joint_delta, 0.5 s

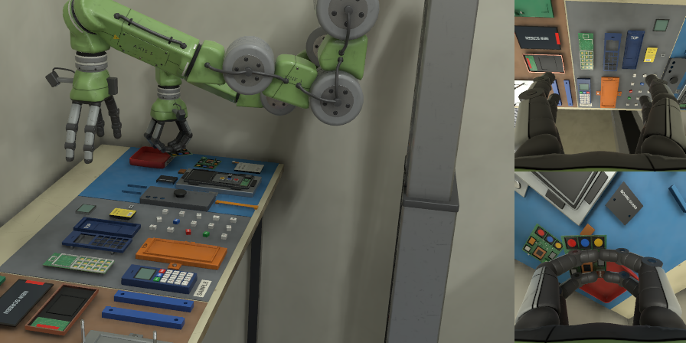R joints 4 21 6 80 128 137 82, 554 -230 914, 0 0 -100, 75 67 0, 0, tips 18 -8 130, 18 5 130, -18 12 131, -18 -12 131. L joints 11 2 92 18 120 147 -160, 543 283 1110, 0 0 -100, 0 -100 0, 126, tips 18 74 147, 18 -74 147, -18 -74 147, -18 74 147. Torso joints 813. Base. Camera -27 1606 1616, 17 -92 -37, -98 -20 4

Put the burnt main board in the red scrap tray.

R541654447297611325183500t500501500i500498499m500496498r500505498 L500499502500499501499500 B500500500
